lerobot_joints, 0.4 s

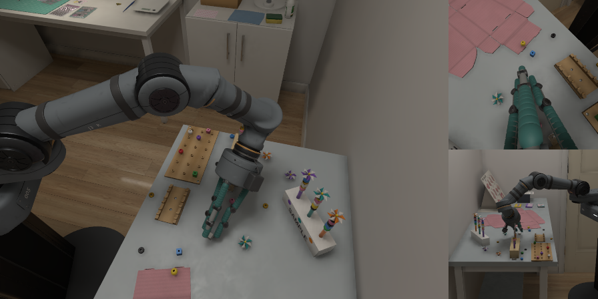R joints 0 -2 67 61 -64 107 83, 553 -132 43, -49 -52 -70, -87 34 36, 26. Torso joints 692. Base. Camera 536 -385 647, 12 63 -77, 99 -17 1
{"j1.pos": -0.2, "j2.pos": -2.4, "j3.pos": 67.5, "j4.pos": 61.4, "j5.pos": -63.7, "j6.pos": 106.7, "j7.pos": 83.3, "grip.pos": 20, "t1.pos": 692.5, "forward.pos": 0.0, "left.pos": 0.0, "turn_left.pos": 0.0}

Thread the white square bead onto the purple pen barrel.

{"j1.pos": -0.2, "j2.pos": -2.4, "j3.pos": 70.4, "j4.pos": 60.3, "j5.pos": -62.8, "j6.pos": 104.6, "j7.pos": 85.1, "grip.pos": 8, "t1.pos": 692.5, "forward.pos": 0.0, "left.pos": 0.0, "turn_left.pos": 0.0}
